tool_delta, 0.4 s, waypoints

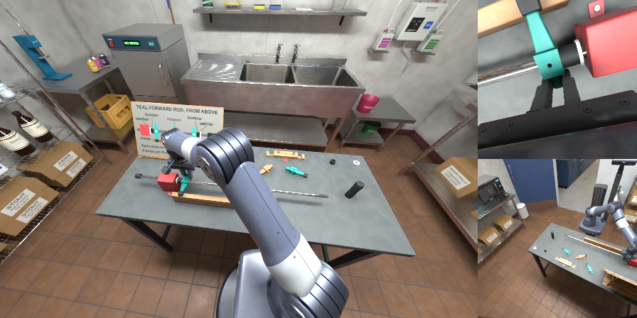R -238 609 441, 1 100 -1, -99 1 13, 18. Base. Head 8 48. Camera 1525, 0 74 67, 100 0 0

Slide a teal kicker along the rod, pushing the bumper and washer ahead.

R500505500500500500482 B500500500
